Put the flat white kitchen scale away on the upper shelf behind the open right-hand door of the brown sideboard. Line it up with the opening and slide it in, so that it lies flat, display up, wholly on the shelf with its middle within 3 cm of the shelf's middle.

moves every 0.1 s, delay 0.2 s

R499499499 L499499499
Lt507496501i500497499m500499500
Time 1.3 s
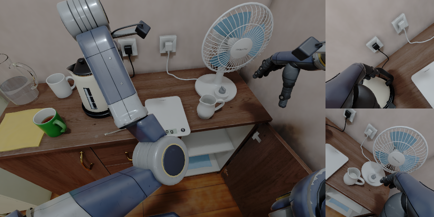C550 R573574331500600500485500599096t515488623i521606624m504606625r487607622l472604602e622571262 L465580354500600500515500401096t515512623i521394624m504394625r487393622l472396602e498580282

Lt537473501i501491496m500491499r500496499
Lt558443487i503475486m500478495r498487495l497496497
Lt550418467i505470479m500461483r496472485l494491493
Lt510413453i505473478m500465479r496470480l490484486
Lt485439464i503484485r497479484l491484485
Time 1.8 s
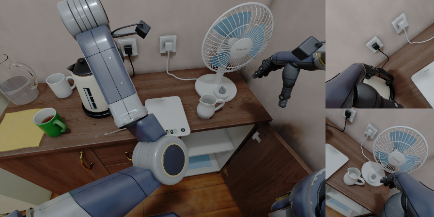C550 R573574331500600500485500599096t515488623i521606624m504606625r487607622l472604602e622571262 L465580354500600500515500401082t565474619i523378617m504377623r486384619l471395602e498580282

Li501495495m500491491l494492492
Lt489490495i500500499m501498498l498497497
Lt496498500i498520512m501511509r500505504l499500499
Lt502502502i497542511m501537517r502523513l501509505
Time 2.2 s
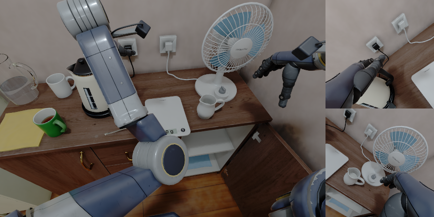C550 R573574331500600500485500599096t515488623i521606624m504606625r487607622l472604602e622571262 L465580354500600500515500401031t562400576i526360601m504347603r483358600l461381590e498580282

Lt501503503i497550502m500552510r503545512l504529510
Lt506505502i499538493m500550498r503547503l506542503
Lm500531493r502536494l505536496
Lt503503501i500506497r501518494
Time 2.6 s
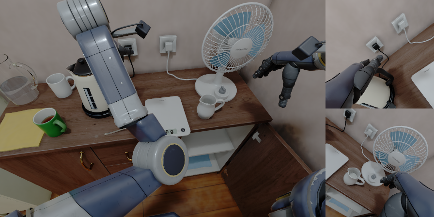C550 R573574331500600500485500599096t515488623i521606624m504606625r487607622l472604602e622571262 L465580354500600500515500401000t561401578i523409610m505394618r485393614l464402599e498580282

Lm500505498r500508497
Rm500499500 Lm500502499r500504498l501503498
R498500498501500500500 L502501499501501500500
R497500497503499501500t500501500i500499500r500499500 L507503499502502500500
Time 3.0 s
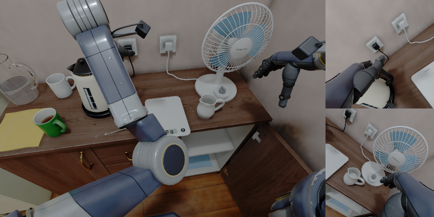C550 R573574331500600500485500599096t515488623i521606624m504606625r487607622l472604602e622571262 L465580354500600500515500401000t564404580i523419605m505415611r487420607l468429593e498580282

R495502496506497502500t500504501i500498501m500499500r500498500l500498501 L516506500503503500500
R492504495510496504500t500515504i500491503m500494501r500495500l500497502 L526509502505505501500
R490505494512495505500t500505501i500496501m500499500 L534512504507506501500
R488506493514494506500t500501500i500499500r500499500l500501499 L539516505508508501500
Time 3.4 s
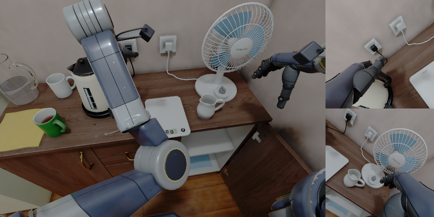C550 R572575330497600507482493598096t515491624i521604625m504605625r487605622l472603603e621578259 L470582355500600503511503401000t564405580i523419605m505416611r487421606l468431592e500584278

R486507493516494506500t500496499i500502499m500501499r500497500l500497501 L537519508509509501500e505522477
R486507493516494506500t500509502i500496501m500496500r500495500l500496502e472556486 L531521512509508501500
R486507493515494506500t500501500i500496500m500496500r500496500e462562492 L522524518508507501500
R486508494515494506500t500500499i500496500m500495500r500496500l500499500e452560492 L513528525507507501500
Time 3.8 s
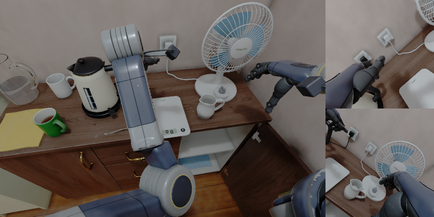C550 R566578329487595528475469592092t515495625i521601625m504603625r488601622l472598605e613599252 L487589359498599516499516401000t564405580i523419605m505416611r487421606l468431592e501594269

R486508494516494506500t500497498m500495500r500496500l500499501e443556491 L506530528507507501500
R487508493516493506500t500501499i500497499m500495500r500496500e434551491 L503531529508507501500
R487508493515493506500t500503500i500497500m500495500r500496500l500499501e427542493 L502528528507507501500
R487508494515494506500t500505500i500496500m500495500r500496500l500498501e423532495 L502524524506506500500
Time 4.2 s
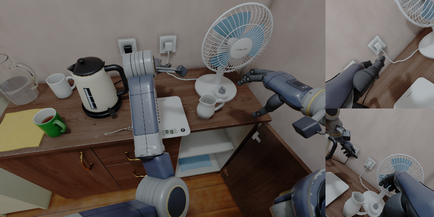C550 R560581327475584549471446579084t515497625i521596626m504597625r488595622l473594607e588624248 L493602371499596526488526404000t564405580i523419605m505416611r487421606l468431592e496601268

R487509494515494506500t500505500i500495500m500495500r500496500l500497501e422523496 L500519518505504500500
R486509494515493506500m500495500r500496500l500497501e426513497 L499512511504502500500
R485510493516494506500t500504500i500496500m500495500r500496500l500496501e428503495 L499505505502501500500
R484511492516496505500t500504500i500496500m500495500r500496500l500496501e430496492 L500502501
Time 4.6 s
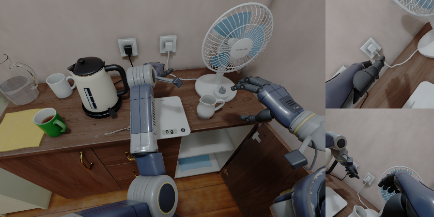C550 R554585325462567564470426560072t515503625i521590625m504591625r488590622l473592608e553634246 L494612381500594534480533408000t564405580i523419605m505416611r487421606l468431592e493604270

R482514490516499504500t500504500i500495500m500495500r500496500l500496500e429486487 L499499500
R478517488515501503500t500504500i500495500m500496500r500496500l500497500e425475482
R473520485515504502500t500504500i500496500m500496500r500496500l500497500e426463475
R471523483516507501500t500504500i500496500m500496500r500496500l500497500e432454471
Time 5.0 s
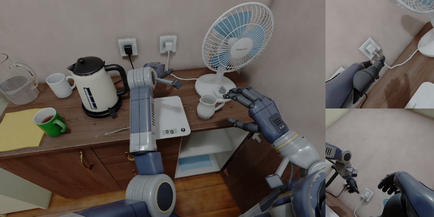C550 R546590322455546576475411539062t515507625i521584625m504584625r488585622l473586609e520628241 L494613382500594535479534408000t564405580i523419605m505416611r487421606l468431592e492604270

R470525483515508501500t500504500i500496500m500496500r500496500l500496500e443450476
R470525483515508501500t500504500i500496500m500496500r500496500l500496500e457452484
R471524484516508501500t500504500i500496500m500496500r500496500l500496500 L500499499
R470524485516508501500t500504500i500496500m500496500r500496500l500496500e485472484
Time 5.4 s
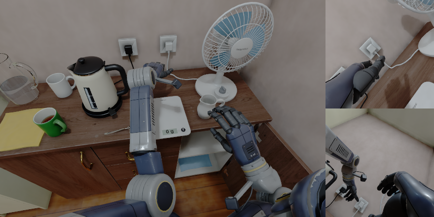C550 R534599316463525590480404519053t515512625i521579625m504580625r488580622l473582609e493606231 L494613382501594535479534408000t564405580i523419605m505416611r487421606l468431592e493604271

R470524484516507501500t500504500i500496500m500496500r500496500l500496500e498484476
R471525484516507501500t500504500i500496500m500496500r500496500l500497500e507495475
R473523485514507501500t500505500i500497500m500496500r500496500l500497500e507500484
R476520487512507501500t500505500i500497500l500497500e503502496
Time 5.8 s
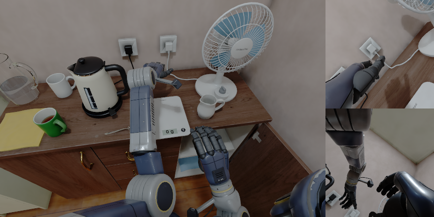C550 R522610309475501597483401497043t515516625i521574625m504575625r488575622l473577609e491598222 L494613382500594535479534408000t564405580i523419605m505416611r487421606l468431592e493604270

R481515491510505501500t500505499i500497499
R488510495506503500500t501512497i500492498m500496499
R494505497503501500500t499500500i501500500m499500500
R498501498501500500500t500504499i500498500m500499499
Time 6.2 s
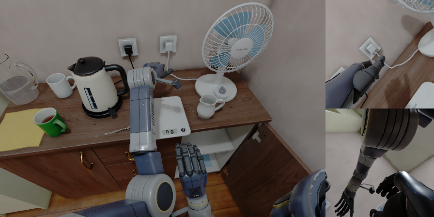C550 R512617304485484598484403482033t515523624i521570625m504571625r488572622l473574609e492599221 L494613382501594535479534408000t564405580i523419605m505416611r487421606l468431592e493604271

Rt499495501i500504501m500502500
Rt500497501
Rm500501501
hold
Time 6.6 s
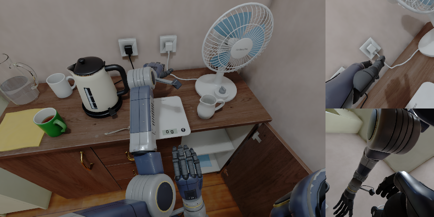C550 R511618304486482597484403480030t515525624i521569625m504571625r488572622l473573609e492599222 L494613382501594535479534408000t564405580i523419605m505416611r487421606l468431592e493604271

hold
L500499498
hold
L500499499
hold
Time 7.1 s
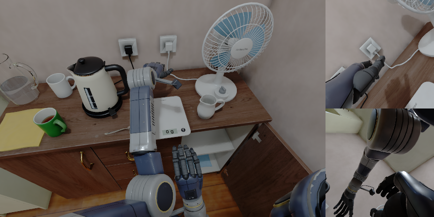C550 R511618304485482597484403480034t515522624i521571625m504571625r488572622l473573609e492599222 L494613382501594535479534408000t564405580i523419605m505416611r487421606l468431592e493605270

hold
R500500499
R500505499e500506500 L500504499e500505500
R500513499e500514500 L500512499e500513500
R500519499e501520500 L500520499e499520500
R500524499e502523501 L500524499e498523499
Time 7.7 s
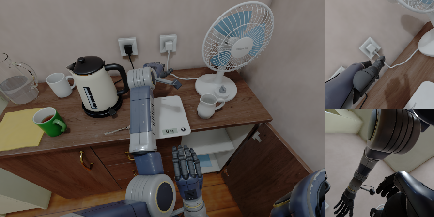C550 R511618304485482597484403480034t515522624i521571625m504571625r488572622l473573609e492599222 L494613382501594535479534408000t564405580i523419605m505416611r487421606l468431592e493605271

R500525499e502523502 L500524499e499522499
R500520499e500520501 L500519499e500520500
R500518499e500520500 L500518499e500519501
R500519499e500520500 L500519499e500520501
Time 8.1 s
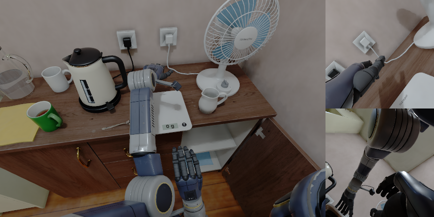C550 R511619304486482597484403480034t515522624i521571625m504571625r488572622l473573609e492600222 L494615382500594535479534408000t564405580i523419605m505416611r487421606l468431592e492605270

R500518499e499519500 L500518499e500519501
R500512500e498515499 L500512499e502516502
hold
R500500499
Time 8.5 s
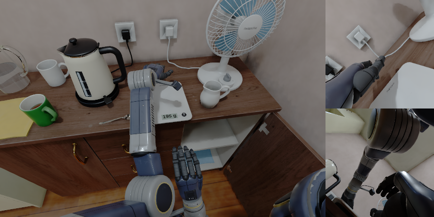C550 R511618304486483597484403480034t515522624i521571625m504571625r488572622l473573609e492599222 L494613382501594535479534408000t564405580i523419605m505416611r487421606l468431592e492605270

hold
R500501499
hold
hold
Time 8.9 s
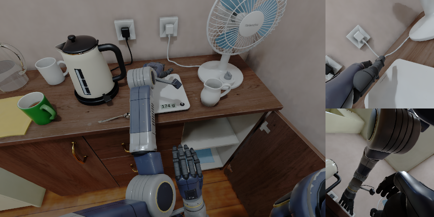C550 R511618304485482597484403480034t515522624i521571625m504571625r488572622l473573609e492599222 L494613382501594535479534408000t564405580i523419605m505416611r487421606l468431592e493604271

L499500504
R501500499 L499500510
R502501500500499500500 L498500520
L497500528
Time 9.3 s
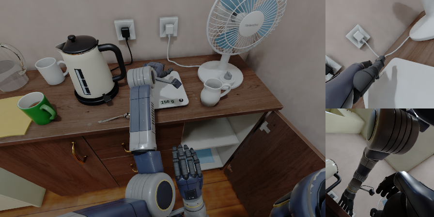C550 R512618304485482597484403480034t515522624i521571625m504571625r488572622l473573609e492599222 L494613385500594535479534408000t564405580i523419605m505416611r487421606l468431592e492603272

R501500500 L496501533
R501500499 L496504533501500500500
L497509526
R500500499 L498514516
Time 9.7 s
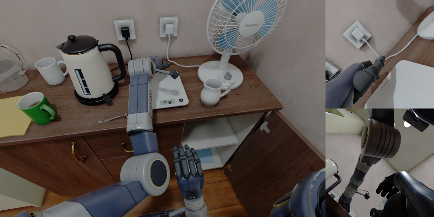C550 R512618304485483597484403480034t515522624i521571625m504571625r488572622l473573609e492600222 L493614399500594534479533408000t564405580i523419605m505416611r487421606l468431592e488596283

L499515506
L500514498
L501510492
L502506488
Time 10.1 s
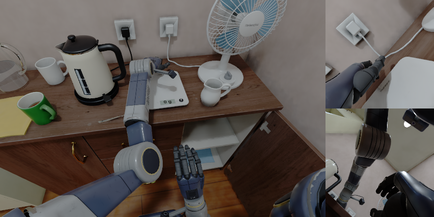C550 R512618304485483597484403480034t515522624i521571625m504571625r488572622l473573609e492600222 L492621403500594535479534408000t564405580i523419605m505416611r487421606l468431592e485597285

L503502485e508508488
L503500482
L504499479
L504499475i500503499
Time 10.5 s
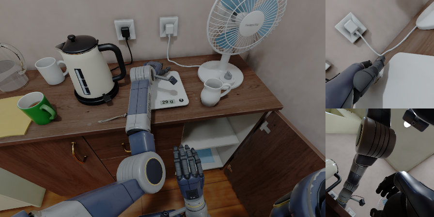C550 R512618304485483597484403480034t515522624i521571625m504571625r488572622l473573609e492600221 L493622397500594535480535408000t564405580i523417606m505416611r487421606l468431592e488601280

L504499473i500504498
L505499473
L505499473i500504498
L504499473
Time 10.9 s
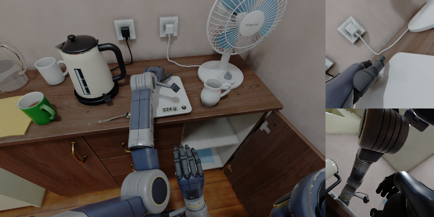C550 R512618304485483597484403480034t515522624i521571625m504571625r488572622l473573609e492600221 L495622386500594535480534408000t564405580i523418605m505416611r487421606l468431592e490607271

L504500473e504510479
L504500473i500503499
L504499474
L504499476
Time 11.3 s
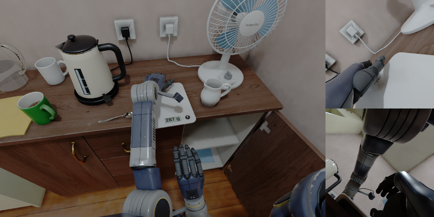C550 R512618304485483597484403480034t515522624i521571625m504571625r488572622l473573609e492600221 L496622374500594535480535408000t564405580i523419604m505416611r487421606l468431592e491612261

L503500481i500503500
L502499486
L501496492
L500491497
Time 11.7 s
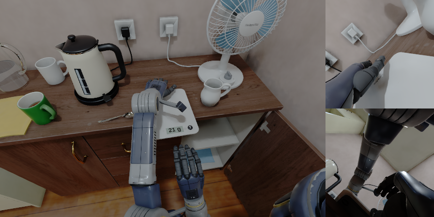C550 R512618304485483597484403480034t515522624i521571625m504571625r488572622l473573609e492600222 L498622366500594535480534408000t564405580i523419605m505416611r487421606l468431592e490616255

L499483499
L496477497
L490476490499500500500i500499500
L483478481498500499500i500498501e505495500
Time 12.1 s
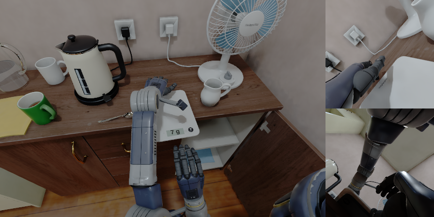C550 R512618304485483597484403480034t515522624i521571625m504571625r488572622l473573609e492600222 L497616365500594535479534408000t564405580i523422604m505416611r487421606l468431592e491614256

L500499499500500500500
hold
Li500499500
hold
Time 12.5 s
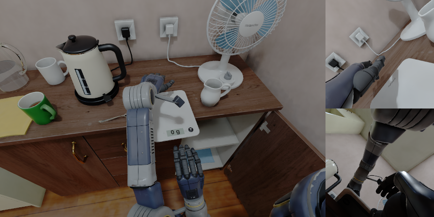C550 R512618304485483597484403480034t515522624i521571625m504571625r488572622l473573609e492600222 L496613364500594534479533408000t564405580i523420605m505416611r487421606l468431591e493613257

hold
L499499499
L497497498
L493492496500501499500
L487485494499502498500
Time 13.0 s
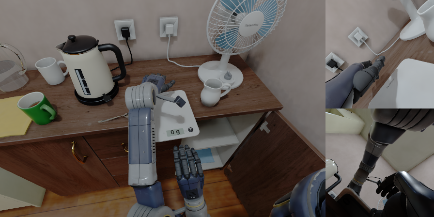C550 R512618304485483597484403480034t515522624i521571625m504571625r488572622l473573609e492600222 L495613364500594534479533408000t564405580i523419605m505416611r487421606l468431591e492613257

L480479492498502498500
R500500503e503503498 L475474489498503498500
R501500508500499500500e506507497 L472472486498504497500
R500500514500498500500e506510501 L469475481497503498500
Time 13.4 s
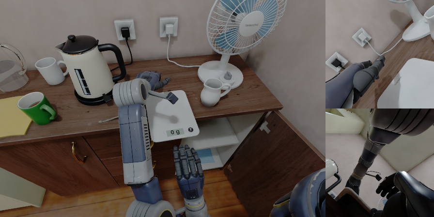C550 R512618305485483597484403480034t515522624i521571625m504571625r488572622l473573609e493601221 L488606361504595532478532408000t564405580i523419605m505416611r487421606l468431592e493611261

R499500521e508512504 L467480477496503499500
R498500527500499500500e508514508 L467486473495503500500
R496500531t500502500r500499500l500499500 L466491470494502501500
R495500531t500501500i500499500m500499500 L465494467494502502500
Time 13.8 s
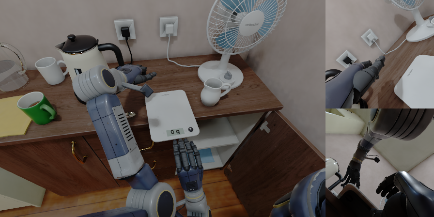C550 R512618313483482597485403480034t515522624i521571625m504571625r488572622l473573609e496606223 L474596352508596528474529408000t564405580i523419605m505416611r487421606l468431591e492606269

R495499528t500502500i500498500m500498500r500497500l500498500 L465495467494502502500
R496499521t500506499r500498500 L467496467494501501500
R496500515t500502500i500498500m500498500r500498500l500498500 L469496468495500502500e500480518
R498500510t500505499i500498500 L469497467495500502500e525451516
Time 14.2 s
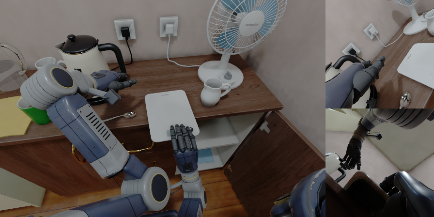C550 R510618326482482597485403480031t515524624i521570625m504570625r488570622l473572609e497610229 L459593337506598520470521407000t564405580i523419605m505416611r487421606l468431592e487604277

R500499506t500499500i500500501 L471500463494499501500e533430515
R500499502t500503500i500496500m500495500r500495500l500495500 L473502460494499502500e523431514
Ri500495500m500495500 L474503458494499502500e508438515
Ri500493500m500495500r500495500l500495500 L473504458494498502500e494446517
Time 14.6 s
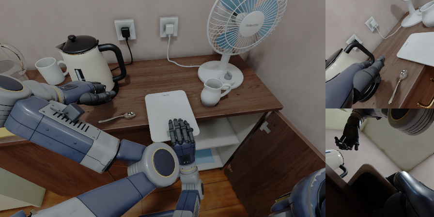C550 R509618330482483597485403480026t515528624i521568626m504568625r488569622l472570609e498611232 L445593322505599514471515405000t564405580i523419605m505416611r487421606l468431591e497578284

Rt500503500i500495500m500495500r500495500l500495500e500500499 L472504458495498502500e485451519
Rt500503500i500494500m500495500r500495500l500495500 L472504458495498502500e475454522
Rt500503500i500494500m500495500r500495500l500495500 L473503458494497501500e466458522
Rt500504501i500499500m500495500r500495500l500495500 L476503462495498501500e463462519
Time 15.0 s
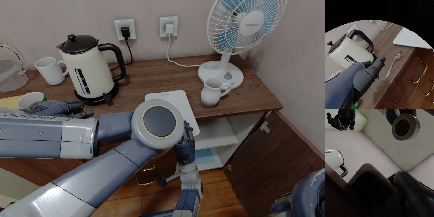C550 R509618330482483597485403480016t515531624i521561626m504561626r488562622l472563609e498611231 L433594304502600508473508404000t564405580i523419605m505416611r487421606l468431591e491556293

R500500500t500499500m500495500r500495500l500495500 L479503467496499501500e465463514
Rm500494500r500495500l500495500 L484502475496499501500e474471508
Rt501513496i500490497m500497498r500495500l500495500 L490501483497499501500e483482503
Rt503529489i499482494m500493496 L495500491e492491501
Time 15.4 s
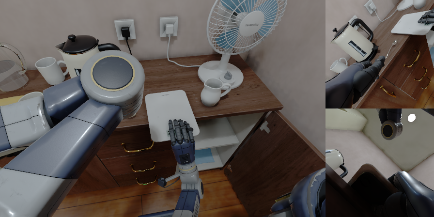C550 R509618331482483597485403480012t515531625i521560626m504557626r488555622l472557609e498611232 L423595288501600503476503403000t564405580i523419605m505416611r487421606l468431592e476540299

Rt505541479i498476489m501489493r501494497 L499500496e498497500
Rt505541478i498475488m501488493r501492496
Ri497474488m501487493
Rr501493497
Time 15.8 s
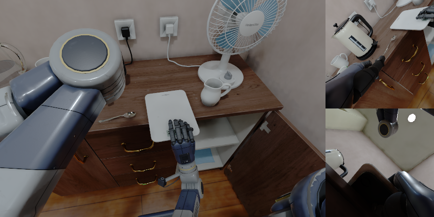C550 R509618331482483597484403480008t516535624i523559626m504556625r488553622l472553609e498611231 L421596285500600501477501403000t564405580i523419605m505416611r487421606l468431591e473537300

Rm501488494
hold
R500498499
R500495498
R501489496
R502483493
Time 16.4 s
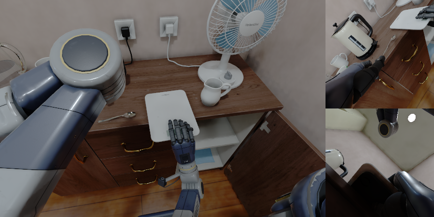C550 R509618330482483597484403480008t517534624i523558626m504555625r488553622l472553609e498611231 L421596285500600501477501403000t564405580i523419605m505416611r487421606l468431592e473537300

R503481485
R504481477
R506484468501501500500
R508489461e491478484
